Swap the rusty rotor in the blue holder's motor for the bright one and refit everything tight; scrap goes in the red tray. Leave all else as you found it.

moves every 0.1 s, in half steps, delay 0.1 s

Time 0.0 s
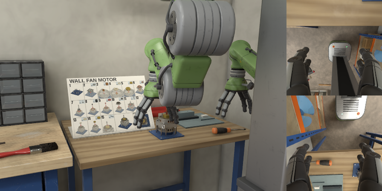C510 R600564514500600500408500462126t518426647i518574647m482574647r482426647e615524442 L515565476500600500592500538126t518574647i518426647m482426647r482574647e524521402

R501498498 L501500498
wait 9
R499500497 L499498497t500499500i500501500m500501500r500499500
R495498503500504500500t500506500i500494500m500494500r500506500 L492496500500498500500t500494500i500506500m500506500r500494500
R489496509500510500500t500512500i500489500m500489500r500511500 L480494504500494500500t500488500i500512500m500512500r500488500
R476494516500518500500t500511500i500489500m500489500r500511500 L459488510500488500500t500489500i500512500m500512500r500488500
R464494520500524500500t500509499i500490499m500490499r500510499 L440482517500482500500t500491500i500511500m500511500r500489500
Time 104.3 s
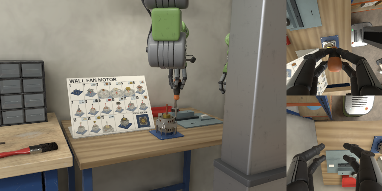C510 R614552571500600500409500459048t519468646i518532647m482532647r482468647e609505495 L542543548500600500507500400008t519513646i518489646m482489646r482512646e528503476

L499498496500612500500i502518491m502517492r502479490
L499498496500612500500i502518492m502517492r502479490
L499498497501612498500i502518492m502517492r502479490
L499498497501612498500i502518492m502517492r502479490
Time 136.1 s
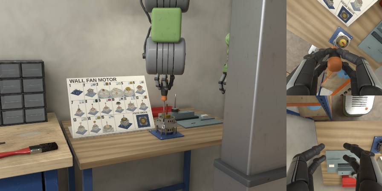C510 R614552571500600500409500459048t519468646i518532647m482532647r482468647e609504495 L527543541500600500569500573008t519513646i518489646m482489646r482512646e521490464

L499502497500580500500
L499508497501546498500
L499512496501512498500
L499508497500472500500
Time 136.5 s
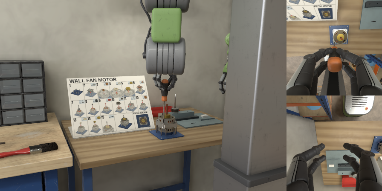C510 R614552571500600500409500459048t519468646i518532647m482532647r482468647e609504495 L527544541500600500594500533008t519513646i518489646m482489646r482512646e521489464

L499504497500444500500
L498504495500456500500
L498504495500482500500
hold
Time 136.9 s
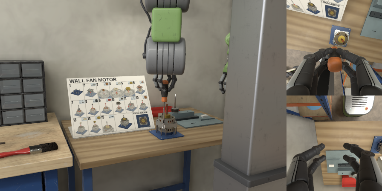C510 R614552570500600500409500459048t519468646i518532647m482532647r482468647e609504495 L527544541500600500582500557008t519513646i518489646m482489646r482512646e521491464

hold
L497504497500452500500
L497504497500406500500
L498504495498388499500
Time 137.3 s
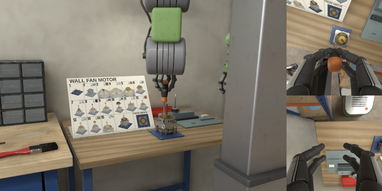C510 R614552570500600500409500459048t519468646i518532647m482532647r482468647e609504495 L527544541500600501567499574008t519513646i518489646m482489646r482512646e521493465

L498504495498386499500
L498504495500386500500
L498504495500386500500
L498504493498386499500
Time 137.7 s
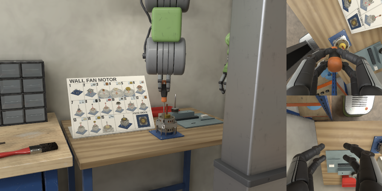C510 R614552570500600500409500459048t519468646i518532647m482532647r482468647e609504495 L527544541500600501492499600008t519513646i518489646m482489646r482512646e521498465

L500504494498384499500
L499504496500384500500
L499504496500386500500
L499504496498386499500
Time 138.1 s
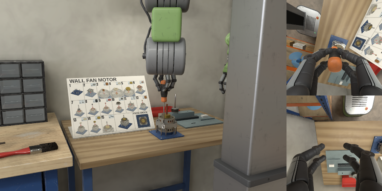C510 R614552570500600500409500459048t519468646i518532647m482532647r482468647e609504495 L527544541500600501421500561008t519513646i518489646m482489646r482512646e521503466

L499504496498386499500e500514506
L499504496500386500500e501504503
L499504496500384500500
Re499502502 L499504496500384500500e501504503
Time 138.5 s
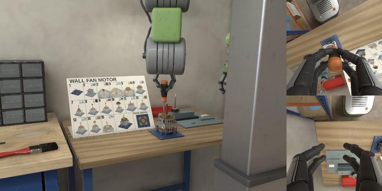C510 R614552571500600500409500459048t519468646i518532647m482532647r482468647e609504495 L527544541500600501401500483008t519513646i518489646m482489646r482512646e521505467

L501504496498386499500e499500504
L501504496498386499500e501502504
L499504497500386500500e499502502
L499504497500386500500e499502502
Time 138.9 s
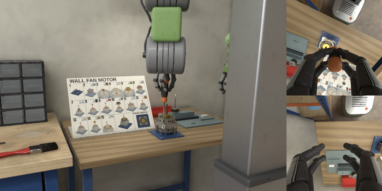C510 R614552570500600500409500459048t519468646i518532647m482532647r482468647e609505495 L527544541500600500446500416008t519513646i518489646m482489646r482512646e521504467

L499504496500384500500e499504502
L499504496500384500500
L501502498500394500500
L499494497500432500500
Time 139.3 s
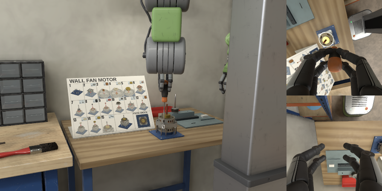C510 R614552570500600500409500459048t519468646i518532647m482532647r482468647e609505495 L527544541500600500526500403008t519513646i518489646m482489646r482512646e521506468

L499486497500480500500
L499486497500540500500
L499492496500588500500i501518491m501517492r501479490
L498496493500608500500
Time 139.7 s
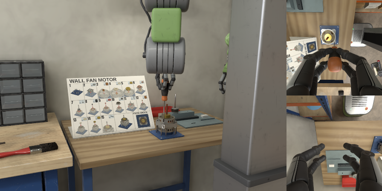C510 R614552571500600500409500459048t519468646i518532647m482532647r482468647e609505495 L527543541500600500523500403008t519513646i518489646m482489646r482512646e521504468

L498498493500612500500
L499498496500612500500
L499498497501612498500
L497498497501610498500
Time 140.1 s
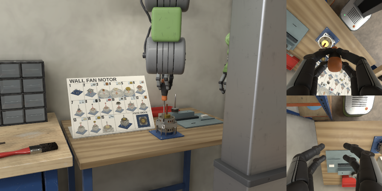C510 R614552570500600500409500459048t519468646i518532647m482532647r482468647e609505495 L527542541500600500444500417008t519513646i518489646m482489646r482512646e521500466

L497498497500610500500
L497498497500612500500
L499498497500612500500
L499498496500612500500e500492500
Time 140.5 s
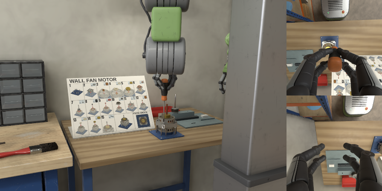C510 R614552571500600500409500459048t519468646i518532647m482532647r482468647e609505495 L527543541500600500401500485008t519513646i518489646m482489646r482512646e521496465

L497498497500612500500e499502502
L497498497500612500500
L498498499500612500500e499496502
Re499500502 L499498497501612498500e499504504
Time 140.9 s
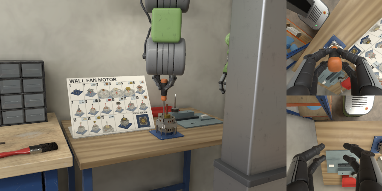C510 R614552571500600500409500459048t519468646i518532647m482532647r482468647e609505495 L527542541500600500422500563008t519513646i518489646m482489646r482512646e521495465

L499498497501612498500
L499498497502612501500
L501498498502612501500
L501498498500612500500
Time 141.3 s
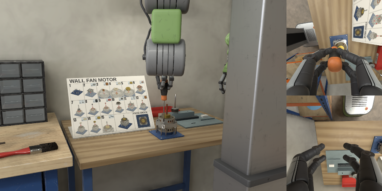C510 R614552571500600500409500459048t519468646i518532647m482532647r482468647e609505495 L527543541500600500493500600008t519513646i518489646m482489646r482512646e521493465

L501498498500612500500
L499498497500612500500
L499498497501610498500
L499500497501598498500
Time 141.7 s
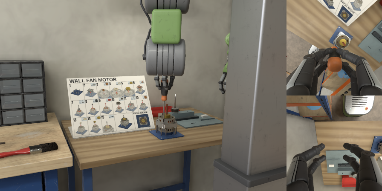C510 R614552571500600500409500459048t519468646i518532647m482532647r482468647e609505495 L527543541500600500569501572008t519513646i518489646m482489646r482512646e521489465

L499504497500580500500
L501508498502546501500
L501512496502510501500
L499508496500472500500
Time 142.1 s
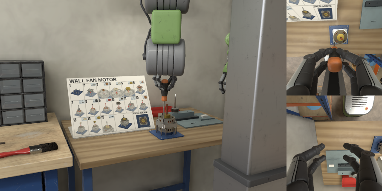C510 R614552571500600500409500459048t519468646i518532647m482532647r482468647e609505495 L527544541500600500595500533008t519513646i518489646m482489646r482512646e521489464

L497504497500446500500
L497504497500456500500
hold
hold
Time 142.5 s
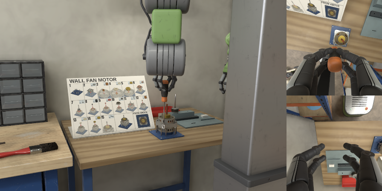C510 R614552570500600500409500459048t519468646i518532647m482532647r482468647e609505495 L527544541500600500583500556007t519513646i518489646m482489646r482512646e521490464

hold
L497504497500452500500
L497504497500406500500
L498504495500388500500
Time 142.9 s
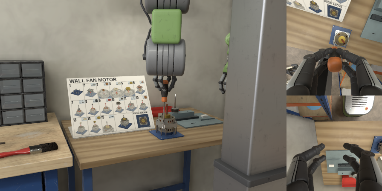C510 R614552570500600500409500459048t519468646i518532647m482532647r482468647e609505495 L527544541500600500568500573008t519513646i518489646m482489646r482512646e521492465

L498504495500386500500
L496504494500386500500
L498504495498386499500
L498504495498384499500
